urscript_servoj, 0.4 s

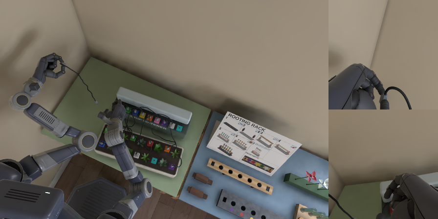R joints 4 39 -44 99 11 -72 81, 550 80 281, 20 71 -68, 96 -28 0, 17, tips 17 24 106, 17 70 108, 6 44 74, -10 40 66, -22 39 60. L joints -25 74 54 114 -9 -90 4, 572 275 522, 75 -49 -45, -66 -66 -37, 3, tips 17 -33 107, 18 -56 109, 6 -46 62, -10 -43 55, -22 -42 50. Torso joints 627. Base. Camera 200 -272 1477, 36 7 -93, 40 -91 8
servoj([0.0747, 0.6840, -0.7618, 1.7342, 0.1945, -1.2499, 1.4221]) # right
rq_move(209) # right
set_thumb([0.017, 0.024, 0.106]) # right
set_index([0.017, 0.070, 0.108]) # right
set_middle([0.006, 0.044, 0.074]) # right
set_ring([-0.010, 0.040, 0.066]) # right
set_little([-0.022, 0.039, 0.060]) # right
servoj([-0.4354, 1.2979, 0.9472, 1.9931, -0.1545, -1.5662, 0.0724]) # left
rq_move(247) # left
set_thumb([0.017, -0.033, 0.107]) # left
set_index([0.018, -0.056, 0.109]) # left
set_middle([0.006, -0.046, 0.062]) # left
set_ring([-0.010, -0.043, 0.055]) # left
set_little([-0.022, -0.042, 0.050]) # left
set_torso([0.627])
set_base([0.000, 0.000, 0.0000])

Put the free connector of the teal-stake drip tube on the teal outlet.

servoj([0.0408, 0.7162, -0.7724, 1.6443, 0.3156, -1.1395, 1.3244]) # right
set_little([-0.021, 0.039, 0.060]) # right
servoj([-0.3861, 1.4466, 0.8306, 1.9074, -0.2700, -1.6237, 0.1293]) # left
rq_move(255) # left
set_thumb([0.017, -0.041, 0.102]) # left
set_index([0.021, -0.044, 0.102]) # left
set_ring([-0.011, -0.043, 0.055]) # left
set_base([0.000, 0.000, 0.0001])
